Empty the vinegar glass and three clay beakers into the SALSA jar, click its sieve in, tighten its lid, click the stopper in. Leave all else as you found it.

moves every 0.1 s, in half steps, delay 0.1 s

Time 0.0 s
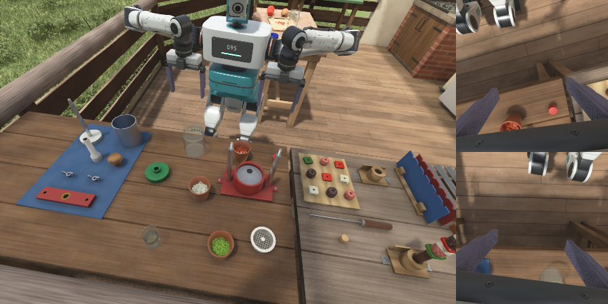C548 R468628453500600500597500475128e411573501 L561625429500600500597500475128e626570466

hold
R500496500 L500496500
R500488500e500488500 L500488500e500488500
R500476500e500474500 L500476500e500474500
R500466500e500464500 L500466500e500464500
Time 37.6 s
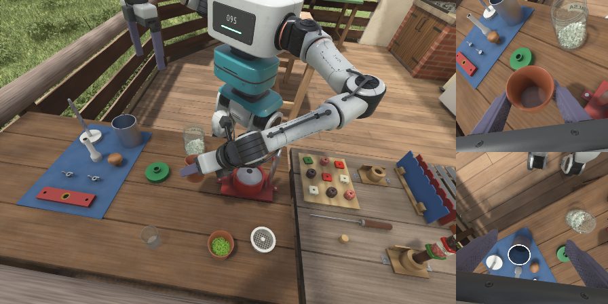C548 R441585433500600500571500430128e416529503 L485634350446576536576525560070e587565359

L504602499532486488500
L504578499520492491500
L501550497509496495500
L501526497
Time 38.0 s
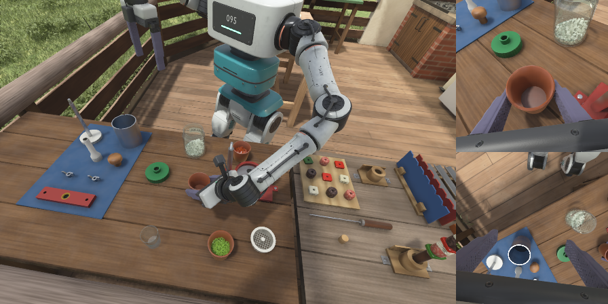C548 R441585433500600500571500430128e416529503 L487656350449570550571502570070e575578359

L502512499499498498517
hold
hold
hold
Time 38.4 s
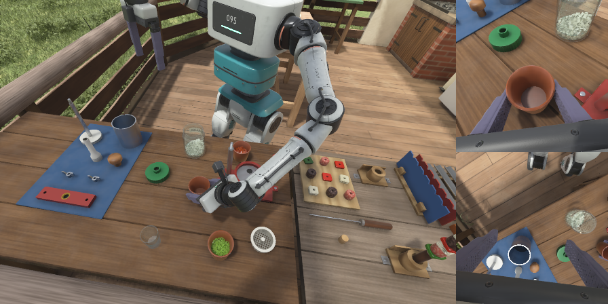C548 R441585433500600500571500430128e416529503 L487660350449571550570500571070e574580360

hold
hold
hold
hold
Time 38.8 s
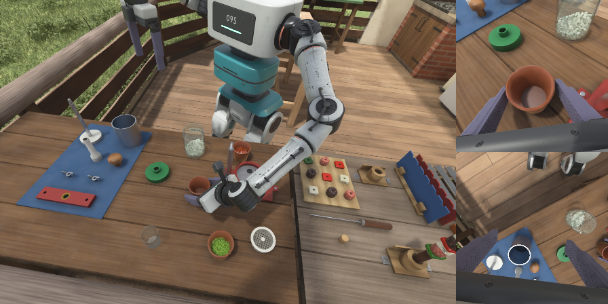C548 R441585433500600500571500430128e416529503 L487660350450571550570500571087e574580360

R513510496497508497463 L504490494
R530522490494518494500 L511474488e506480492
R551538481491532490500 L521454481
R568552476487546487500 L527438474
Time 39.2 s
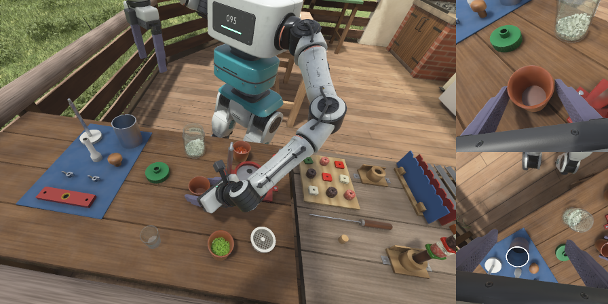C548 R446588431503600496564495423128e416531502 L489656348450571549570500571087e576576359

R579560472484552484500 L530432469
R583562471483554480500 L529436472
R585562470484554478500e498516486 L521450481
R586562468486554475500e501516477 L513468487
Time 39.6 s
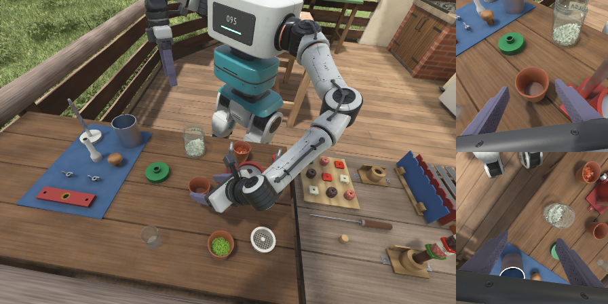C548 R461600426510598484532482407091e415534500 L494643343449571549570500571087e581571358

R586564468487552473500e501522470 L506486494
R584564468487552473500 L501496497
R583562471490552470500
R585560470491550467500
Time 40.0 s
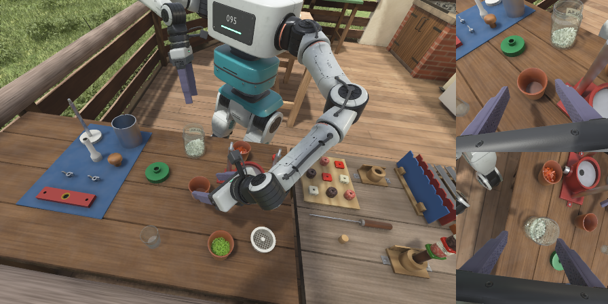C548 R480614419519593469488471405091e416538493 L496638341450571549570500571087e582569358

R584562468491550465500
R585562470492548463500
R585560470494546462500
R584560468495546459500
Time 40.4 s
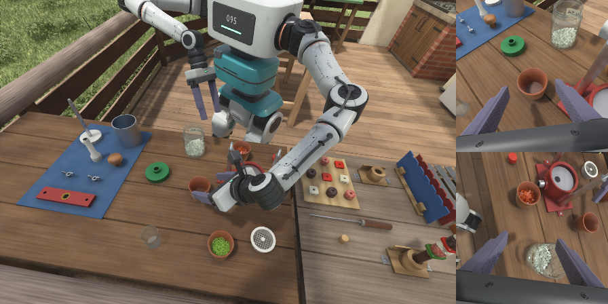C548 R499628412528585455447475419091e418552482 L496638341450571549570500571087e581570358

R580556469495544459500
R573552472496540463500
R554540478497530472500e535602499
R533526485496520482500
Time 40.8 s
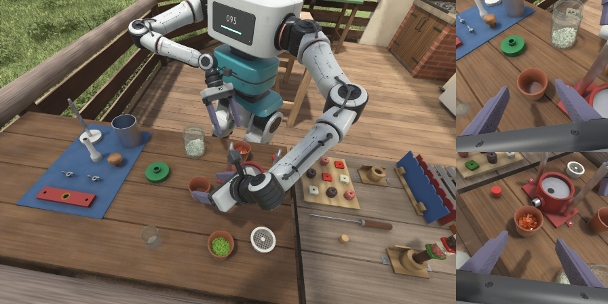C548 R519641406536573442417496444091e427586476 L496639341450571549570500571087e582570358

R514514491498510492500
R503504497 L500500500
hold
hold
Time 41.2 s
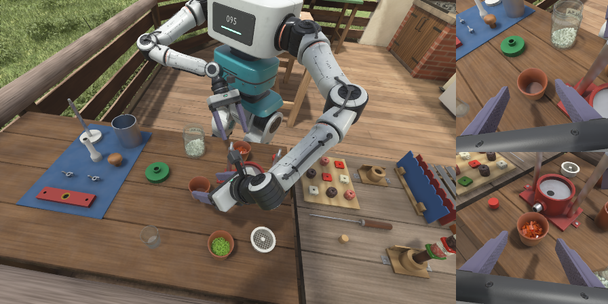C548 R522644404536571439414500450091e429590476 L496639341450571549570500571087e582570358

R505512490
R512526477
R520542464
R525552454
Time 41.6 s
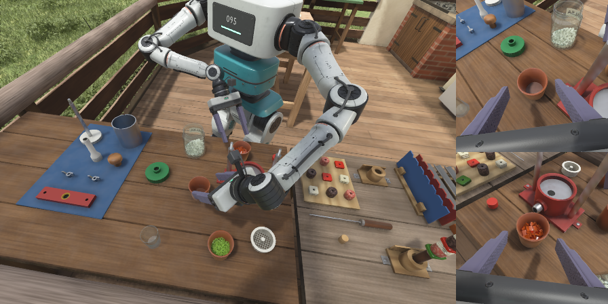C548 R523647402536571439414500450091e431592475 L496639341450571549570500571087e582570358

R526552456
R522544463e535516478
R515530474
R508516487
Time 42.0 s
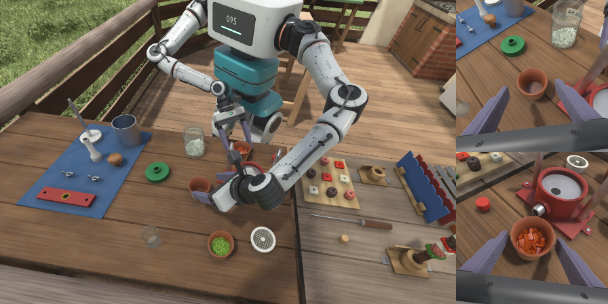C548 R528658393536571439414500449091e440597470 L496639341450571549570500571087e582570358

R503506497
hold
R499500498500500500464
hold
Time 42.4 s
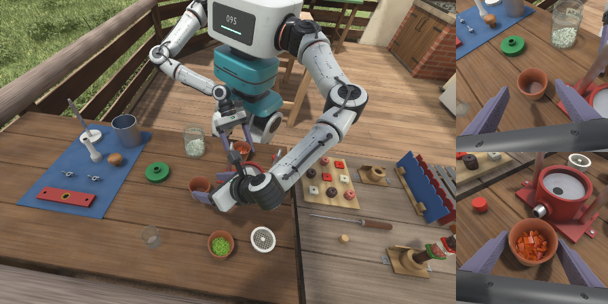C548 R529660391536571439414500449091e441598469 L496639341450571549570500571087e582570358

hold
hold
hold
hold
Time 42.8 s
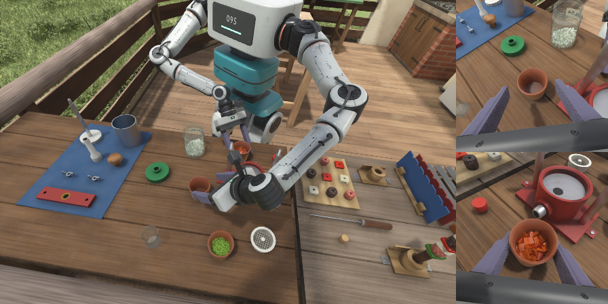C548 R530660391536571439414500449071e441598469 L496639341450571549570500571087e582570358

hold
hold
R500492500
R498478501501504497500
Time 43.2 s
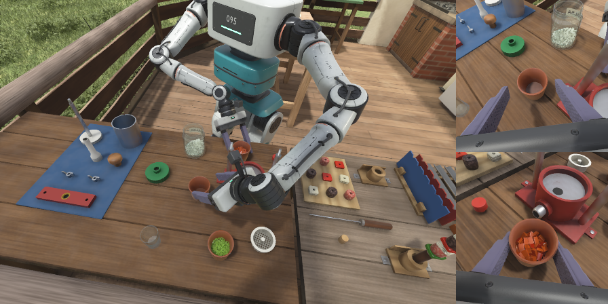C548 R529660391536571439414500449070e441598469 L496639341450571549570500571087e582570358

R498456501504512494500
R496436501509520489500
R494426500513532483500e498488492
R490420501516542478500e505492490
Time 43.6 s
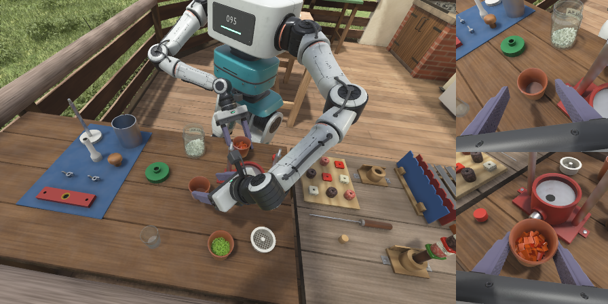C548 R528649391533572439408508461070e441596468 L496639341450571550570500571087e582570358

R490418501517546475500e511496488
R488418502519546475500e516496484
R486422502519546475500e517494482
R480430504519548475500e515492482
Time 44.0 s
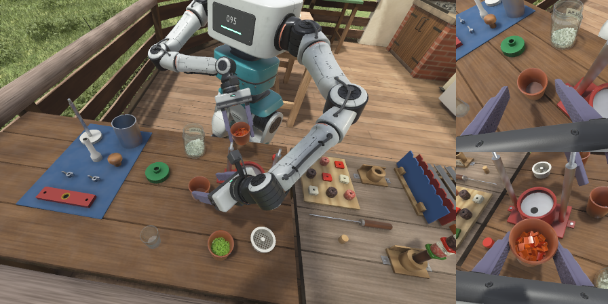C548 R526633391526575439404527492070e442595466 L496639341450571549570500571087e582570358

R465448509519548475500
R447468513519546475500
R432486516519546475500
R422500519519548475500 L500500500
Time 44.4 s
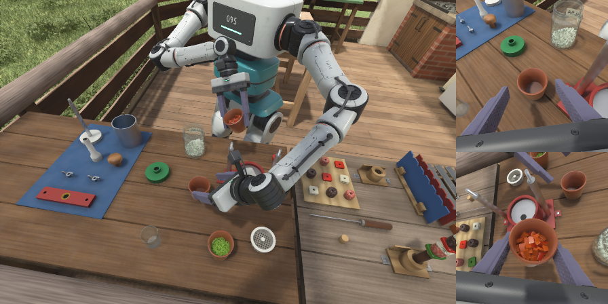C548 R518621393519580443415543531070e443595465 L496639341450571550570500571087e582570358

R426512518518546477500
R435518515516542478500
R455520511513530483500
R475518508510520491500
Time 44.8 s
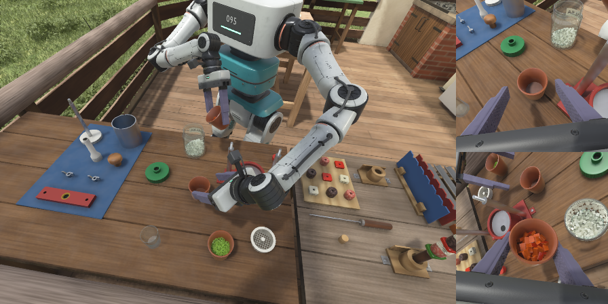C548 R502623397516584448441550563070e439600473 L496639341450571549570500571087e582570358

R490510503
R497502499500502500500
R500500500
hold
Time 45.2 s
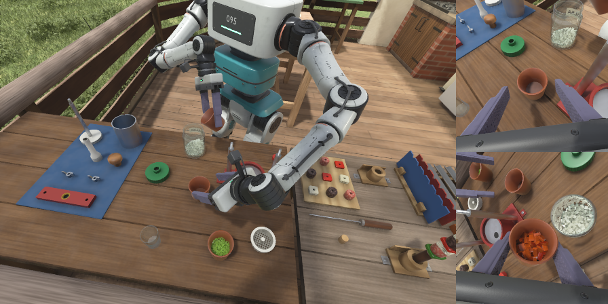C548 R499626398515585450450550571070e438602475 L496639341450571549570500571087e582570358

hold
R498498501500500494500
R498498501500500487500
R496498501499500479500
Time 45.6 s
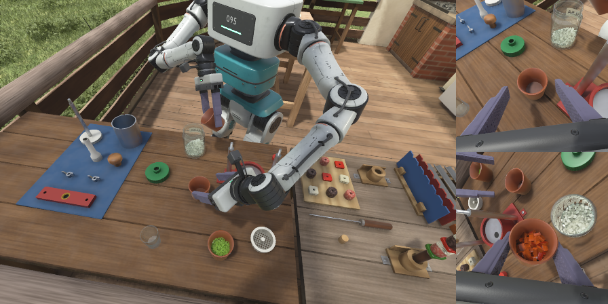C548 R499626398516585450450551570070e438603476 L496639341450571549570500571087e582570358

R494498502499500471500
R489496499500500466500
R489496499501500464500
R489500499501500464500
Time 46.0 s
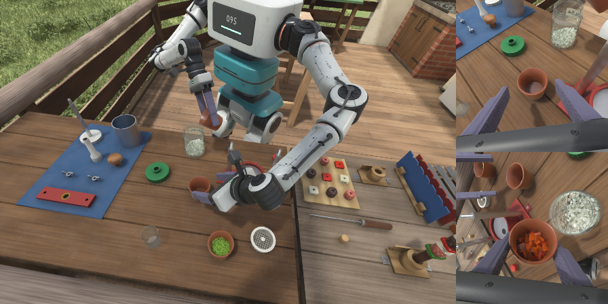C548 R497625398534580450462560570070e436607485 L496639341450571549570500571087e582570358

R492502501499500465500
R494502500499500465500
R494504500500500466500
R494502500500502468500
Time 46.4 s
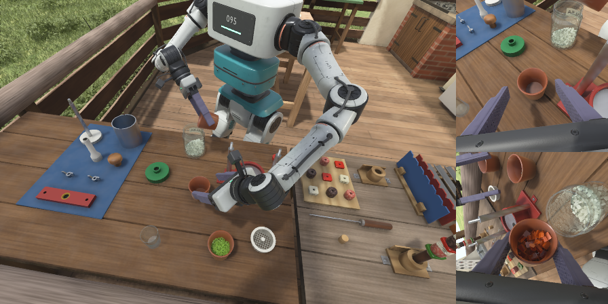C548 R495626398557566450482569570070e436614497 L496639341450571549570500571087e582570358

R494500500501502470500
R496500501500500473500
R496498499500500473500
R494496500500500473500
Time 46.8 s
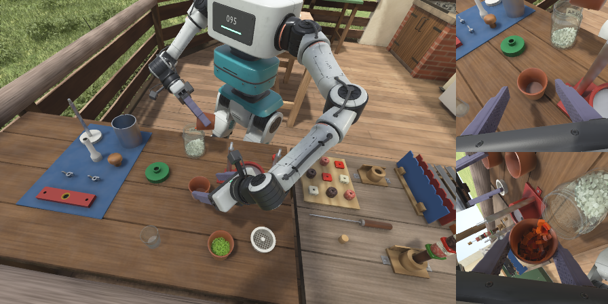C548 R494626398570551450498571571070e439618502 L496639341450571549570500571087e582570358

R494494500500500475500
R494494500500500475500
R494492500500500473500
R492492501500500473500
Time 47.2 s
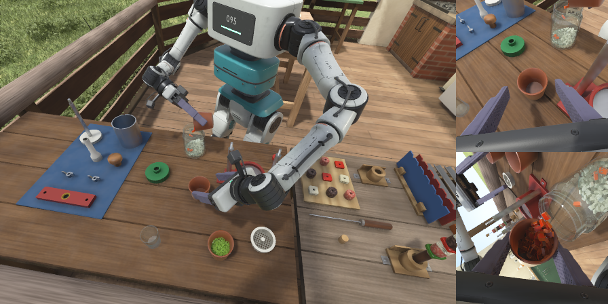C548 R493625398578538450511570571070e441620504 L496639341450571549570500571087e582570358

R492490501500500475500
R492492501500500475500
R492492501500500473500
R490494501501500470500
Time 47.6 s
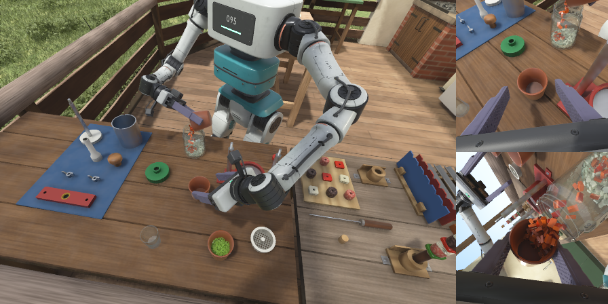C548 R491623398584521450525566571070e444623505 L496639341450571549570500571087e582570358

R489492499501500470500
R494494500499500477500
R496498499499500485500
hold
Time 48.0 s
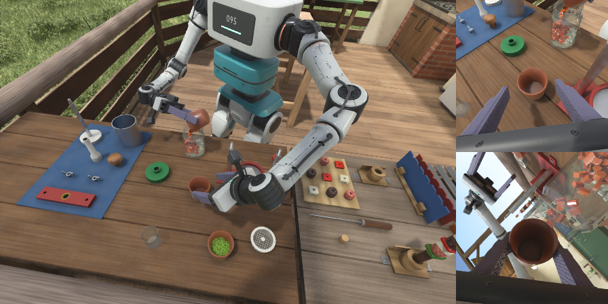C548 R489622398587503450538560571070e449626504 L496639341450571549570500571087e582570358

hold
R500500500500500500500
hold
hold
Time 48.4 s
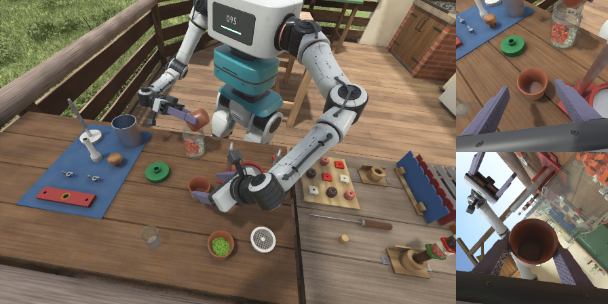C548 R488622398587501450540558571070e449626504 L496639341450571549570500571087e582570358

R504498501501500508500
R509498501501500521500
R513498502500500538500
R519498500498498551500
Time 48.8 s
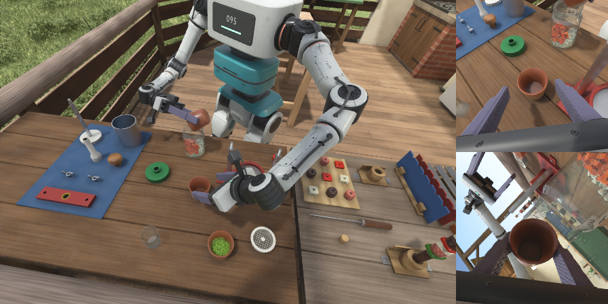C548 R490622398586511450533562571070e445624505 L496639341450571549570500571087e582570358

R525496498495496556500e463470485
R528490497490494558500e468470473
R542484495479486553500
R554484493473478547500
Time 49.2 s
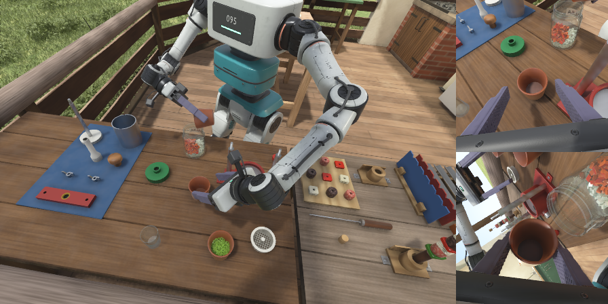C548 R495621398577541451505573568070e439618501 L496639341450571550570500571087e581570358

R566490491468472544500
R572498489466468545500
R574502488466468543500
R574504488468470542500
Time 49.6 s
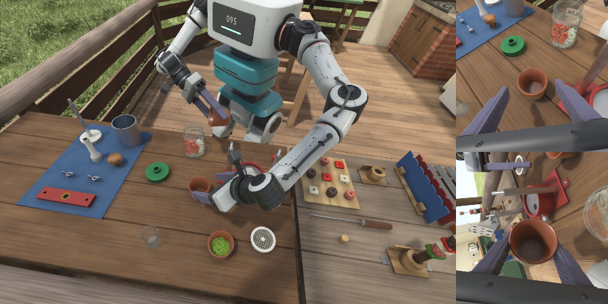C548 R509619396569556455464581546070e439613490 L496639341450571549570500571087e582570358

R568510488466470543500
R560518489466470543500
R542538493466470543500
R525556494466468543500
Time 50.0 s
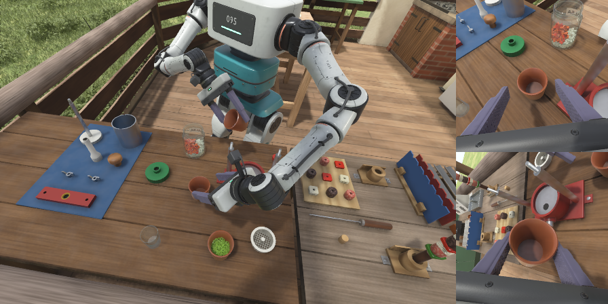C548 R525622393558567453427568508070e443608477 L496639341450571549570500571087e582570358

R513570496466468543500
R507576496468470542500
R505578496468470542500
R505578496468470542500
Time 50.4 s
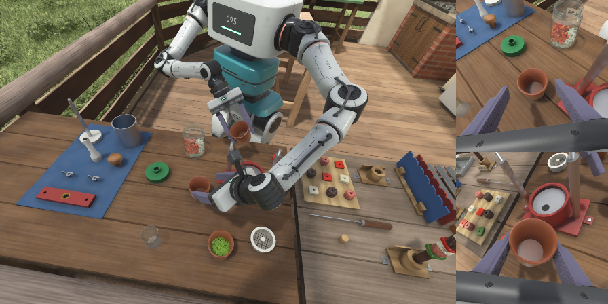C548 R528639392546572447411538474070e444609477 L496639341450571549570500571087e582570358

R505574496469472540500
R505568496473476534500
R504556499484486522500
R503542501493492511500
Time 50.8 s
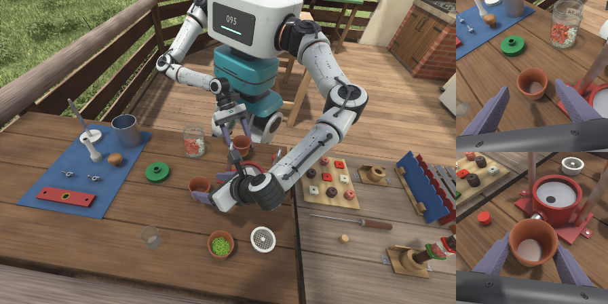C548 R529653391537571440412506453070e445611478 L496639341450571549570500571087e582570358

R500524500
R498510501498500501517
R500504500
R500502500
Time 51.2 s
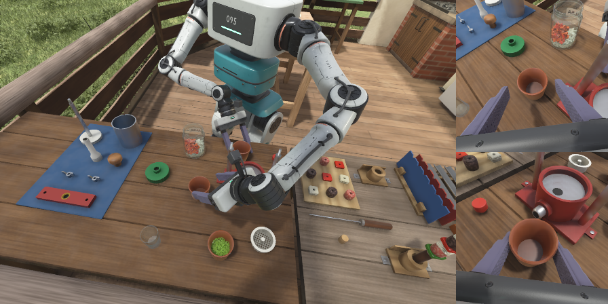C548 R529660391536570439414500449070e447613479 L496639341450571549570500571087e582570358

hold
hold
hold
R496486508 L506504485500492500526
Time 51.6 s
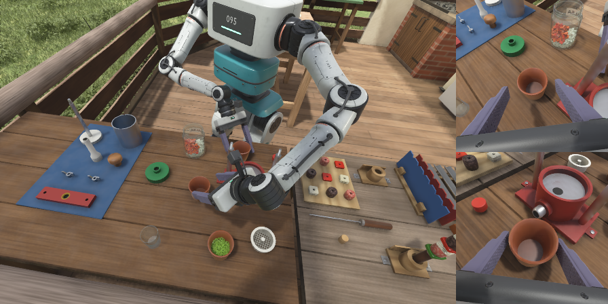C548 R529660391536570439414500449087e447613479 L496639341450571549570500571087e582570358

R491468518e479484501 L512508465500480500500
R483444531 L524512438502462499500
R473424540 L537516414502450499500
R462412540501504502500 L551516399500444500500e550496511
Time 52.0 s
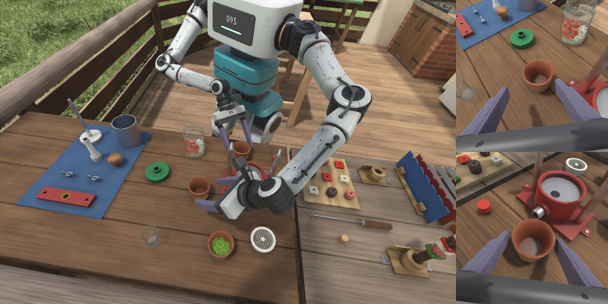C548 R527653395536570439414500450087e442610480 L499640333443571541558499582089e586570359

R450408533501510502500 L560514394500442500500e548494512
R429412521502516499500 L568508398498446501500e546494512
R409422511502524499500 L569506408498452501500
R391444506500528500500 L553504432498464501500
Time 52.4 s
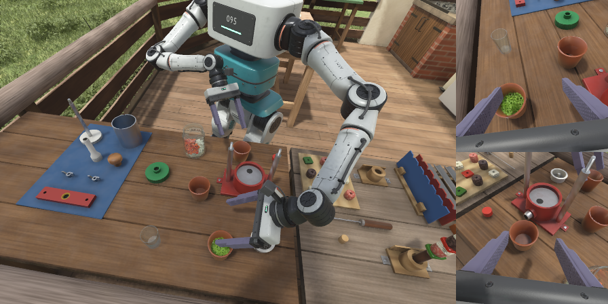C548 R513631402530571436409500458087e430600485 L514643308430570511514499599113e598570362

R377466504500528500500 L535500459497478499500
R368482503500530500500 L515498480499490498500
R367492506500530500500e459476574 L503498495
R365496506500530500500e464474575
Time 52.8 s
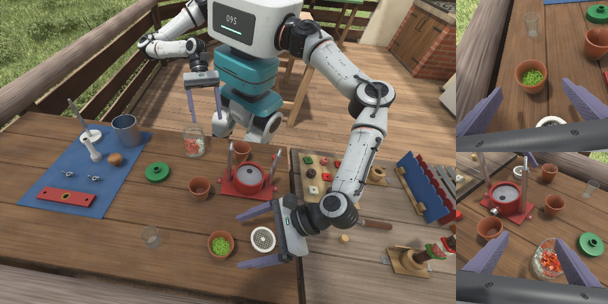C548 R489624403517571431403500476087e422597496 L521643300429571500500500600113e600569363

R363496507500530500500e473474572
R363496507501530502500
R365496506501530502500
R365496506500528500500
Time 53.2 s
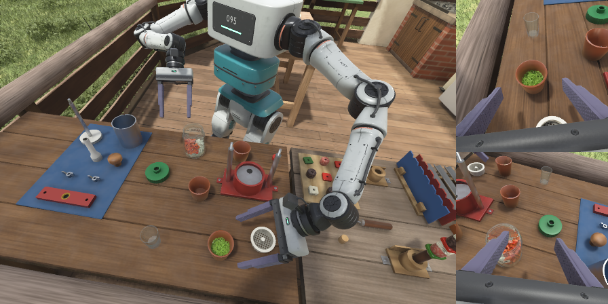C548 R459623404501571429400500499087e416591512 L521643300429571500500500600113e600569363

R366496508500528500500
R366496508501530502500
R366496508501530502500e492480528
R370496509500528500500e494480521
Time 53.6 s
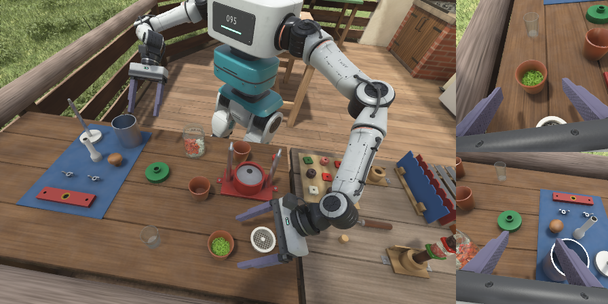C548 R429622406485571431402500521087e414587522 L521643300429571500500500600113e600569363

R381496509498526501500e496484514
R412498508499520503500e498492507
R444498504501514502500
R475498500
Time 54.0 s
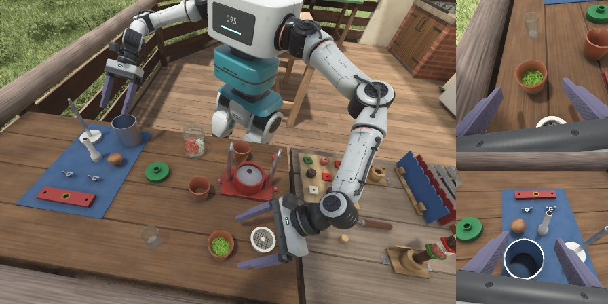C548 R404622408473571435408500539087e412583526 L521643300429571500500500600113e600569363

R494498500
hold
R500500500
L497502499500500500477
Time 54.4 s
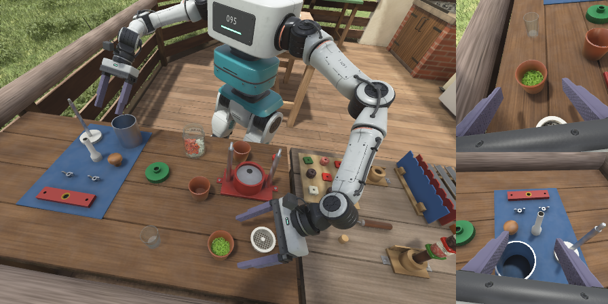C548 R400621408470571436409500542087e412583525 L521643300429571500500500600113e600569363

L489512499
L475526502
L458542501
L448554500e454544496
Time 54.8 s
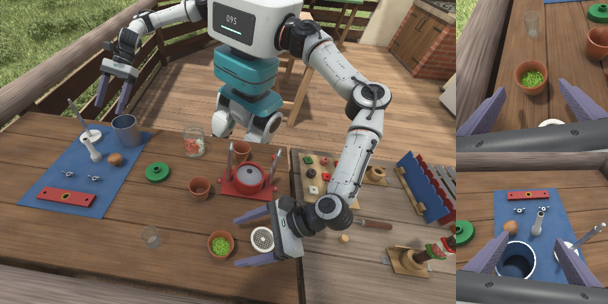C548 R400621408470571436409500542087e412583525 L517647300429571500500500600090e595573362

L448554500e454550500
L456546502e458542501
L470530499
L485516499
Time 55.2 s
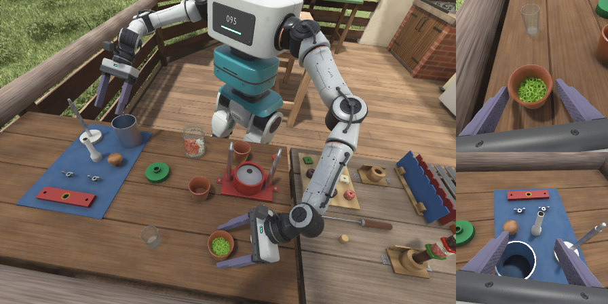C548 R400621408470571436409500542087e412583525 L507657300429571500500499600090e587581361

L494506500
hold
hold
L502500499500498500465
